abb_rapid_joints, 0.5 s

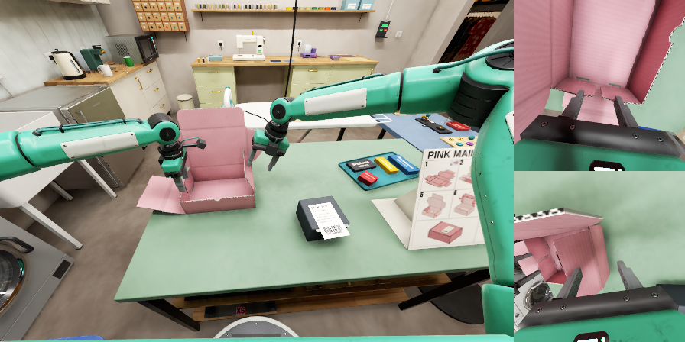R joints 117 21 -122 91 131 -55 47, 610 -16 133, -3 34 -94, 8 -94 -34, 68. L joints 102 49 -104 105 96 -84 -29, 575 259 86, -1 1 -100, -99 -12 0, 58. Torso joints 524. Base. Head -1 41. Camera 137 0 523, 75 -1 -66, -1 -100 0
T_ROB_R: MoveAbsJ [117.1,20.7,-121.9,91.0,130.9,-54.6,46.7], vmax, fine, tool0;
T_ROB_R: g_MoveTo 68.2;
T_ROB_L: MoveAbsJ [101.8,49.3,-103.8,104.5,95.9,-84.2,-29.0], vmax, fine, tool0;
T_ROB_L: g_MoveTo 57.7;
Set_torso [524.2];
Set_base [0.0,0.0,0.0];
Set_head [-0.5,41.4];

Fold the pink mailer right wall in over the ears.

T_ROB_R: MoveAbsJ [117.0,20.8,-121.8,90.8,131.0,-54.7,46.4], vmax, fine, tool0;
T_ROB_R: g_MoveTo 68.5;
T_ROB_L: MoveAbsJ [101.1,49.1,-104.2,103.9,95.7,-83.7,-29.3], vmax, fine, tool0;
T_ROB_L: g_MoveTo 54.8;
